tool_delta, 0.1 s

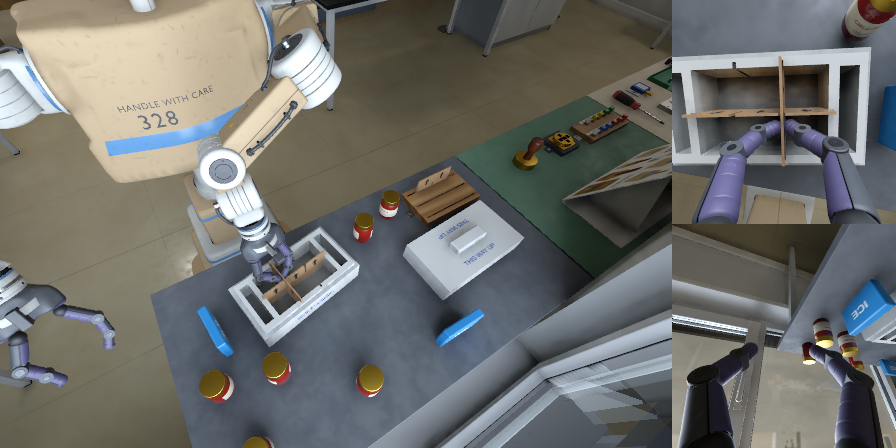R -403 567 121, 41 82 -40, 70 0 72, 60, tips 0 -39 146, 0 38 146. L -115 664 323, 20 96 -17, -75 4 -67, 1, tips 0 7 146, 0 -10 146. Base. Camera 741, 2 82 57, 100 -2 0

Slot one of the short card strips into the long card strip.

R500500500500500500501t500500500i500500500 L500500500500500500511t500507500i500494500 B500500500
